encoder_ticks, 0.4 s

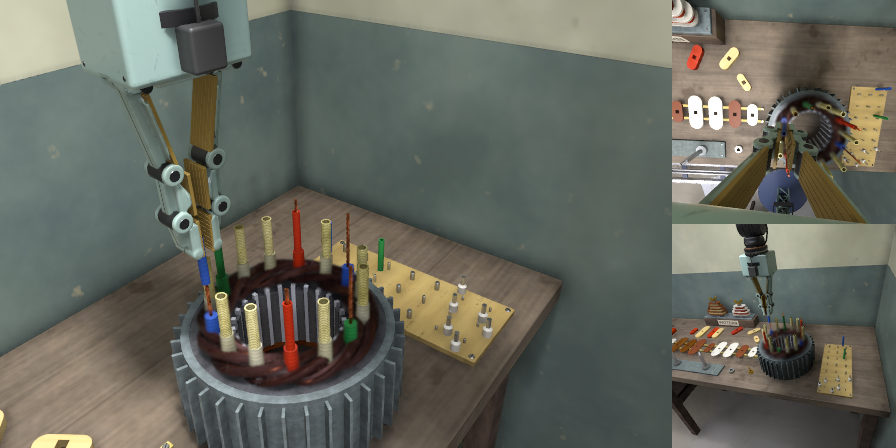R joints -2 40 89 0 51 7, 875 33 262, -1 0 -100, -9 -100 0, 8. Torso joints 166. Camera 467 335 565, 52 -67 -52, -79 -61 -1
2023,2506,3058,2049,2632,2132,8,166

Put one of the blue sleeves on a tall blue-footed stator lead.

2022,2530,3078,2045,2586,2136,19,166
